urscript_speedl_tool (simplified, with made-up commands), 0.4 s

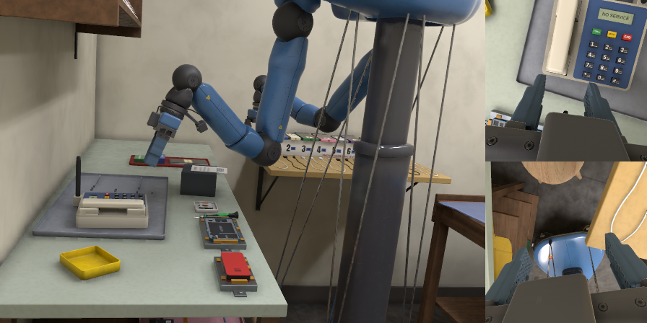R 89 329 2005, 0 100 0, 83 0 56, 94. L -208 277 1234, -33 92 -20, -23 13 96, 50. Base. Camera 441, 2 21 98, 100 -8 0

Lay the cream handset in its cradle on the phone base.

halt
